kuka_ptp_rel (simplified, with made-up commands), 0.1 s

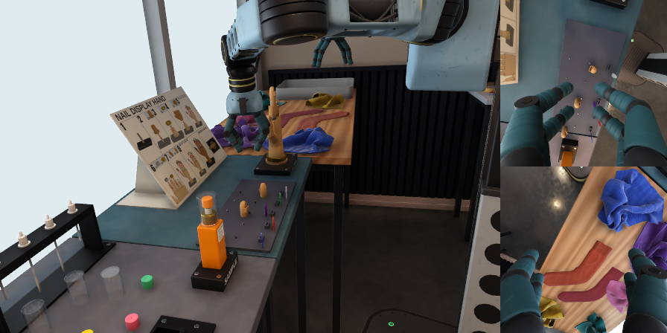R joints 95 74 -84 96 93 -100 -25, 462 -401 1118, 0 0 -100, 67 74 0, 112, tips 19 -66 131, 19 66 131, -19 66 131, -19 -66 131. L joints 103 66 -113 114 -87 72 -106, 438 255 1004, 3 -10 -99, -89 -46 2, 26, tips 19 21 131, 19 -21 131, -19 -21 131, -19 21 131. Torso joints 784. Base. Camera -27 976 1275, 51 -78 -36, -85 -52 -7

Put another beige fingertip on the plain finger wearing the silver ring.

L: PTP_REL {A1 -0.59, A2 1.65, A3 -0.75, A4 -0.71, A5 -1.62, A6 1.04, A7 0.25}
L: GRIP(26.5)
